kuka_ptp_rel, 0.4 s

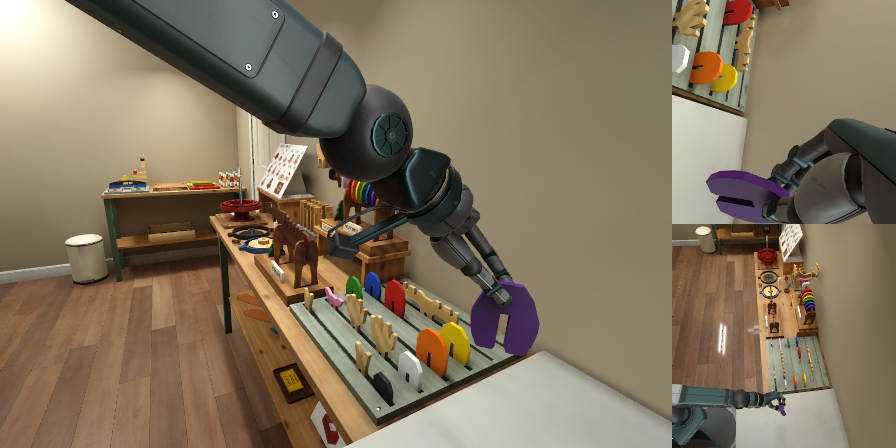R joints 51 1 118 7 -56, 389 -431 1094, -10 -66 -74, 99 -16 1, 4, tips 15 38 125, 24 56 126, 6 58 125. Torso joints 574. Base. Camera 26 -331 1254, 94 23 -26, 25 -97 3

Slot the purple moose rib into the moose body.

PTP_REL {A1 -9.60, A2 0.26, A3 -0.40, A4 -0.08, A5 0.31}
GRIP(0.0)
